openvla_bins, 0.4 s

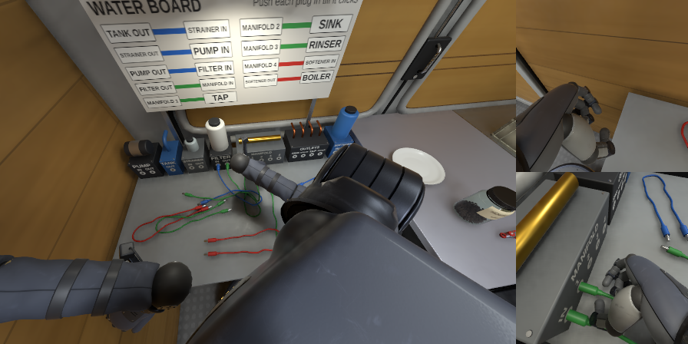R -23 -19 833, -31 11 95, 95 5 30, 12, tips 18 28 107, 17 66 107, 6 43 74, -10 40 66, -21 40 59. L -311 307 445, -38 24 90, 65 -62 44, 14, tips 18 -26 106, 17 -67 107, 6 -44 75, -10 -40 66, -21 -39 60. Base. Head -49 54. Camera 702, 0 -58 -81

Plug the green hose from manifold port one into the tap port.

132 127 109 128 127 127 31 128 128 128 128 128 128 128 128 128 128 128 128 128 127 129 128 128 128 128 128 128 38 128 128 128 128 128 128 128 128 128 128 128 128 128 128 128 128 128 128 128 128
